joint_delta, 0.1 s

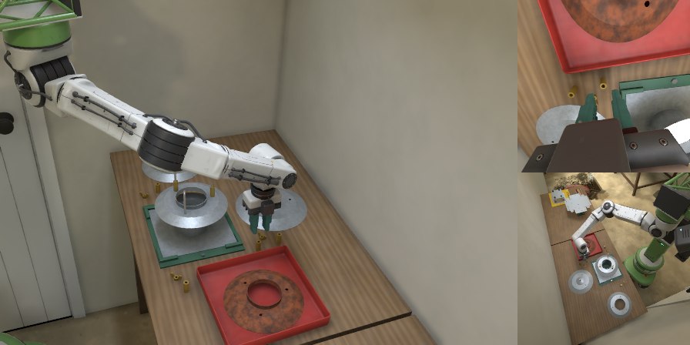R joints 78 88 -120 76 -85 61 -78, 730 -340 86, 0 0 -100, -97 26 0, 27. Torso joints 557. Base. Camera 5 -1141 1044, 54 61 -58, 78 -63 6

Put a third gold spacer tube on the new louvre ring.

R490473487472490483521500 B500500500
